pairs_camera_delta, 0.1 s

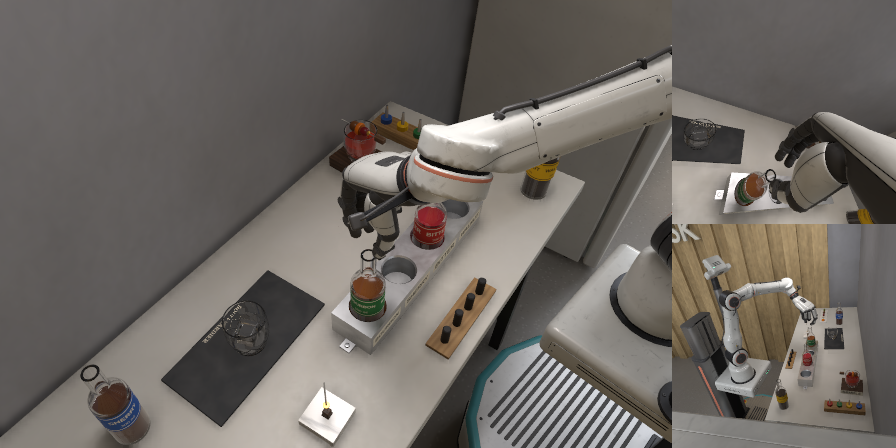R 55 21 862, 2 66 75, -45 -67 59, 32, tips 21 40 177, 34 93 178, 9 94 178, -14 58 93, -31 56 84. Base. Camera 916, -3 -67 -74

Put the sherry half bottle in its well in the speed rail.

position x=+0 y=+0 z=-1 rotation rx=+0.0 ry=+0.0 rz=+0.0 grip=+1 thumb thumb_x=+0 thumb_y=-1 thumb_z=+0 index index_x=+0 index_y=+0 index_z=+0 middle middle_x=+0 middle_y=+0 middle_z=+0 little little_x=+1 little_y=-1 little_z=+1
